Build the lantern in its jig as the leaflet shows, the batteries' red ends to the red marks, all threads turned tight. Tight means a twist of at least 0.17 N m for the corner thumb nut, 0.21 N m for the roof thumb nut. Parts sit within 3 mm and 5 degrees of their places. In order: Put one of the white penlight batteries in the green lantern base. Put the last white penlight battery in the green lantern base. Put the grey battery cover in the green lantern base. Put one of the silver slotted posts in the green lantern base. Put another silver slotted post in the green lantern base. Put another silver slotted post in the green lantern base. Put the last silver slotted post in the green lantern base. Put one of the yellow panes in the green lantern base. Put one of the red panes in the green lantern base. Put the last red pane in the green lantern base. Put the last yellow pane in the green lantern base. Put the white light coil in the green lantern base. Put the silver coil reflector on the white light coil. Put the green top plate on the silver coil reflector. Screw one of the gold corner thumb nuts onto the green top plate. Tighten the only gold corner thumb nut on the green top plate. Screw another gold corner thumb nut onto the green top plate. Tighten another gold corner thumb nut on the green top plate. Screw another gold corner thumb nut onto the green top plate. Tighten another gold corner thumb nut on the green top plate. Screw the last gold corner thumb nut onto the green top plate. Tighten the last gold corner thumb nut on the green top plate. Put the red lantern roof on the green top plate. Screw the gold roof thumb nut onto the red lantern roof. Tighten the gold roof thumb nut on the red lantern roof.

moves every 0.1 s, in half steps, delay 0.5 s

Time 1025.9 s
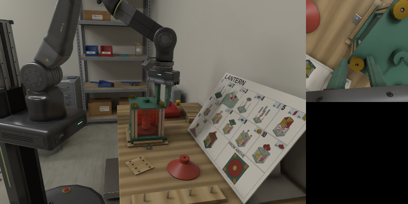C519 R512561425500600500415500553032e441446447

R499500501500390500500
R497498500500392500500
R497498500500392500500
R497498500500392500500
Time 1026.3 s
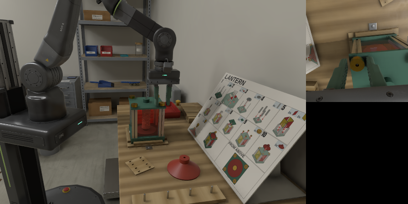C519 R512561425500600500404500474032e441446446

R499498501500390500500
R500498500500390500500
R497498500499392499500
R497500500500392497500
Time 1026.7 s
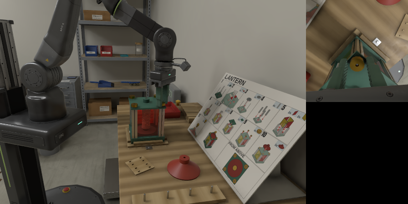C519 R512561425500600500455500411032e441446446

R497498500500390500500
R499498499500390500500
R499500501500392500500
R497500500500392500500
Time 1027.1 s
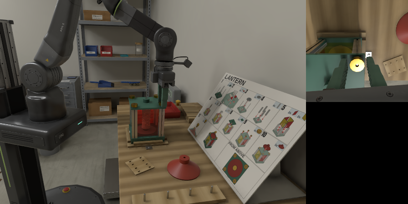C519 R512561425500600500535500406032e442446446

R497498500500390500500
R497498500500390497468
R497498500500392497500
R497498500500400500500
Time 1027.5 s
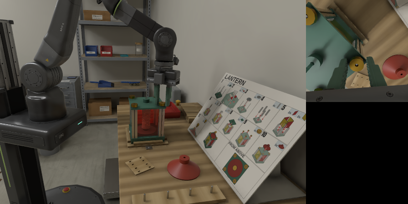C519 R512561425500600500593500463032e441446446

R499498499500434500500
R500500500500480500500
R499498501500538500500
R499498501500586500500
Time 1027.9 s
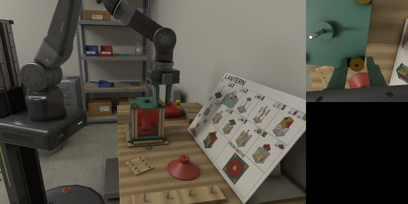C519 R512561425500600500590499544032e441446446

R497500500500606500500
R497500500500610500500
R497500500500610500500
R497500500500610500500
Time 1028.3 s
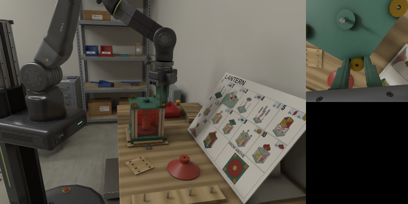C519 R512561425500600500570500572023e441446446

R499500501500610500500
R499500501500610500500
R497500500501610501500
R497500500501610501500
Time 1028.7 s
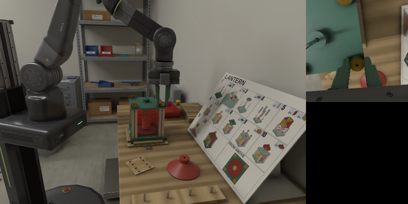C519 R512561425500600500600500500023e441446446

R497500500500610500500
R497498500500610500500
R499498501500610500500
R499498501500608500500
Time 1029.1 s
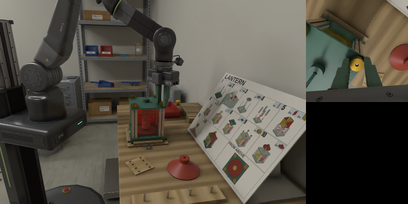C519 R512561425500600500559500419023e441446446

R499498501500608500500
R497498500500610500500
R497498500500610500500
R497498500501610501500
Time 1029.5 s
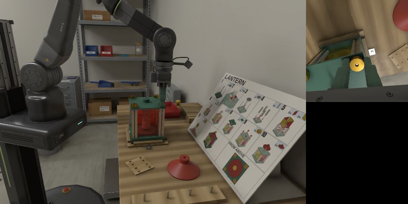C519 R512561425500600500490500401023e441446446

R499498501501610501500
R499498501500610500500
R499498501500610500500
R499498501500610500500
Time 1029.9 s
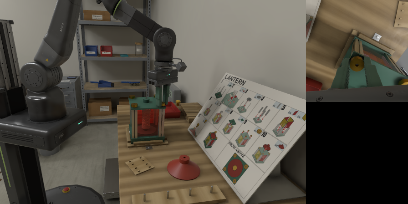C519 R512561425500600500420500440023e441446447

R499498501500610500500
R499498501500610500500
R499498501500610500500
R499498501500602500510
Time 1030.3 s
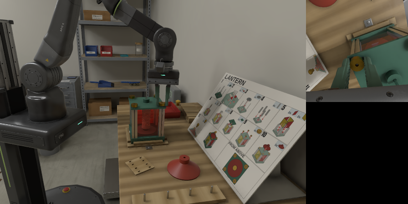C519 R512561425500600500405500530023e441446446

R499498501500564500509
hold
hold
R499498501500500500500
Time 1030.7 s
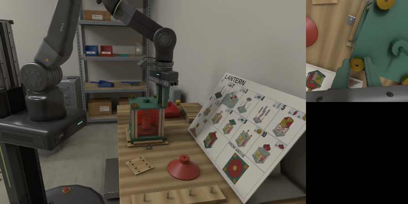C519 R512561425500600500449500586023e441446446

hold
R499500499
hold
hold
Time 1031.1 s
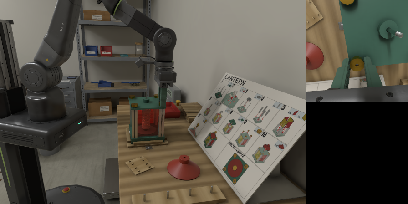C519 R512561425500600500486500599032e441446446

hold
R497498500
hold
R496498499
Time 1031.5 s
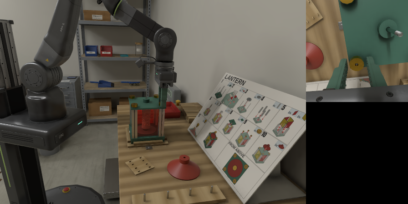C519 R512561425500600500486500599032e442446446

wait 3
R497500500500454500500
R497498500500406500500
R499498501501392499500
R499498501501392499500
R497498500499390499500
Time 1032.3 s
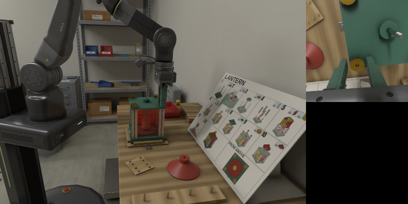C519 R512561425500600500486500599032e441446446

R497498500499390499500
R497498500500392500500
R497500500500392500500
R497500500500390500500
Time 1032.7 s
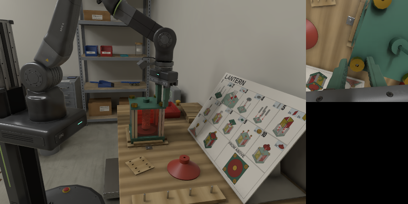C519 R512561425500600500436500577032e441446446

R497498500500390500500
R497498500500392500500
R499498501500392500500
R499498501500392500500
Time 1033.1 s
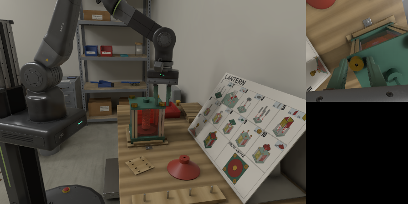C519 R512561425500600500400500504032e441446446

R497500500500390500500
R497500500500390500500
R497498500500392500500
R499498499500392500500
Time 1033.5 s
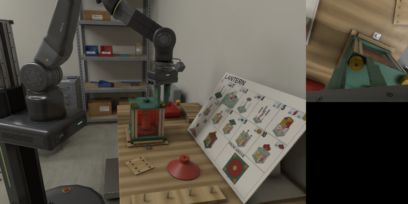C519 R512561425500600500430500429032e441446446

R499498499501390499500
R497498500501390499500
R497498500499392499500
R499498501499392499500
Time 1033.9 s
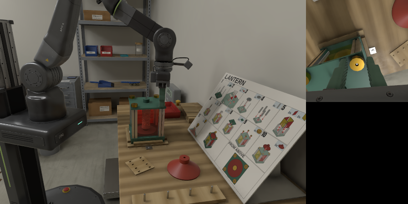C519 R512561425500600500515500401032e441446446

R499498501500390500500
R497500500500390500500
R497500500501392499468
R497498500501392499500
